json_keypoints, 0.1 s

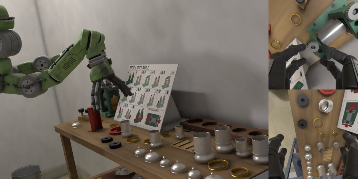R 380 -500 183, 14 -15 -98, 99 1 14, 126, tips 18 -74 147, 18 74 147, -18 74 147, -18 -74 147. L 596 -41 177, 7 -7 -100, 71 70 0, 32, tips 18 24 146, 18 -24 146, -18 -24 146, -18 24 147. Base. Camera -193 -1706 430, 48 86 -16, 84 -51 -17
{"right": {"points": [362.6, -481.8, 300.7, 307.7, -500.5, 172.8, 452.3, -498.7, 193.9], "thumb": [18.4, -73.9, 146.7], "index": [18.4, 73.7, 146.7], "middle": [-18.4, 73.7, 146.7], "ring": [-18.4, -73.7, 146.7]}, "left": {"points": [588.2, -32.9, 296.6, 615.0, -23.2, 177.2, 577.7, -59.7, 177.3], "thumb": [18.0, 24.3, 146.3], "index": [18.4, -23.9, 146.0], "middle": [-18.4, -23.7, 146.3], "ring": [-18.4, 23.8, 146.8]}, "base": [0.0, 0.0, 0.000]}

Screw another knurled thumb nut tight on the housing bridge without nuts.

{"right": {"points": [362.8, -481.9, 300.7, 307.8, -500.6, 172.8, 452.4, -498.8, 193.9], "index": [18.4, 73.6, 146.7], "middle": [-18.4, 73.6, 146.7], "ring": [-18.4, -73.6, 146.7]}, "left": {"points": [589.3, -30.4, 296.8, 608.1, -8.9, 177.4, 592.8, -58.9, 177.4], "thumb": [18.0, 24.9, 146.1], "index": [18.4, -23.8, 146.1], "middle": [-18.4, -23.8, 146.2], "ring": [-18.4, 23.6, 146.7]}}
